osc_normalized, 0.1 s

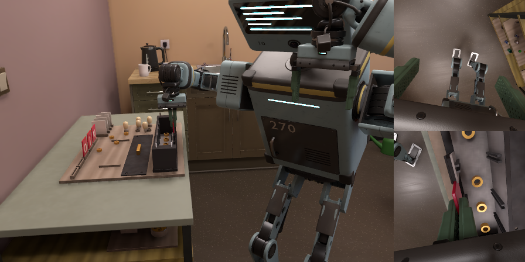R 220 -479 123, -1 0 -100, 67 -74 -1, 3. L 401 161 353, 0 0 -100, 0 -100 0, 110. Base. Camera 1127 391 546, -73 -60 -34, -63 78 -3

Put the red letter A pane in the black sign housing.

[0.000, 0.001, -0.054, 0.000, 0.000, 0.000, 1.00, 0.000, 0.000, 0.000, 0.000, 0.000, 0.000, -1.00, 0.000, 0.000, 0.000]
